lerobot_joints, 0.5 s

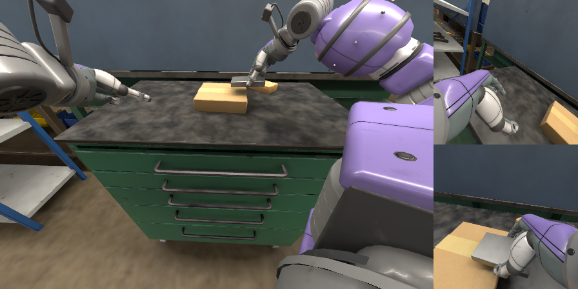R joints 113 111 -57 107 -101 72 -110, 405 -567 1071, 41 22 -88, 47 -88 0, 41, tips 15 9 125, 13 86 125, 6 44 64, -10 42 56. L joints 135 13 -86 100 -127 53 -52, 530 -219 1093, 3 -82 -57, -100 -5 2, 44, tips 15 -6 124, 15 -87 125, 6 -44 74, -10 -40 66. Torso joints 332. Camera 164 -68 1222, 47 -61 -64, -79 -61 0
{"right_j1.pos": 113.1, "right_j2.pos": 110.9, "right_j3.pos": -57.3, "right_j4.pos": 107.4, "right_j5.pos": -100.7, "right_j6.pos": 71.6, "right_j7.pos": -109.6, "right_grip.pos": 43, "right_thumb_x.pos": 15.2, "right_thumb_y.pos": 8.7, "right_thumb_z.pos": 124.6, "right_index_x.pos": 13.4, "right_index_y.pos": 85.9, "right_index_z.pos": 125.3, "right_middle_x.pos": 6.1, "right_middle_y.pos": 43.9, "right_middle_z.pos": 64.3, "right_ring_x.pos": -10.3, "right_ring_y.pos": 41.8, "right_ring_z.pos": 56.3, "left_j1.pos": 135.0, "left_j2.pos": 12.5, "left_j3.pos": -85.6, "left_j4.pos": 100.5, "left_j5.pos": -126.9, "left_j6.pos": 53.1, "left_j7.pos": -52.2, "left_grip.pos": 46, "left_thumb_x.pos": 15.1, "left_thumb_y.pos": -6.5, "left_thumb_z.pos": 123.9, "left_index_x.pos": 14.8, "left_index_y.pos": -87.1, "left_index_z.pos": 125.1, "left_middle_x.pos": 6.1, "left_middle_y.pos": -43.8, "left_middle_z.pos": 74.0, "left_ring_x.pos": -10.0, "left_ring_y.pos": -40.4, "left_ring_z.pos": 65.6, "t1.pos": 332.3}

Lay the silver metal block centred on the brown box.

{"right_j1.pos": 111.3, "right_j2.pos": 96.4, "right_j3.pos": -55.1, "right_j4.pos": 105.4, "right_j5.pos": -110.9, "right_j6.pos": 77.1, "right_j7.pos": -99.6, "right_grip.pos": 28, "right_thumb_x.pos": 18.9, "right_thumb_y.pos": 42.0, "right_thumb_z.pos": 118.4, "right_index_x.pos": 17.5, "right_index_y.pos": 53.3, "right_index_z.pos": 119.5, "right_middle_x.pos": 6.0, "right_middle_y.pos": 44.7, "right_middle_z.pos": 63.5, "right_ring_x.pos": -10.3, "right_ring_y.pos": 41.7, "right_ring_z.pos": 56.3, "left_j1.pos": 134.9, "left_j2.pos": 12.6, "left_j3.pos": -85.6, "left_j4.pos": 100.7, "left_j5.pos": -127.1, "left_j6.pos": 53.0, "left_j7.pos": -52.0, "left_grip.pos": 45, "left_thumb_x.pos": 15.0, "left_thumb_y.pos": -6.6, "left_thumb_z.pos": 123.9, "left_index_x.pos": 14.9, "left_index_y.pos": -87.3, "left_index_z.pos": 125.1, "left_middle_x.pos": 6.1, "left_middle_y.pos": -43.8, "left_middle_z.pos": 74.1, "left_ring_x.pos": -10.0, "left_ring_y.pos": -40.0, "left_ring_z.pos": 65.1, "t1.pos": 333.4}
